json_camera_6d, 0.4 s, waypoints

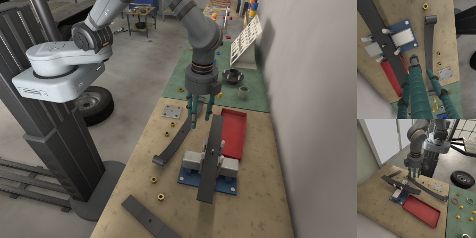R 68 -3 703, -1 73 68, -99 10 -13, 63. Base. Camera 669, 2 -73 -68
{"arm": {"position": [0.068, -0.003, 0.703], "rotation": [0.164, 0.673, -0.722, -0.986, 0.103, -0.127], "gripper": 0.063}, "base": [0.000, 0.000, 0.000]}

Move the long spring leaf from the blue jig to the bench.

{"arm": {"position": [0.102, 0.027, 0.668], "rotation": [0.769, 0.449, -0.455, -0.639, 0.568, -0.518], "gripper": 0.063}, "base": [0.000, 0.000, 0.000]}
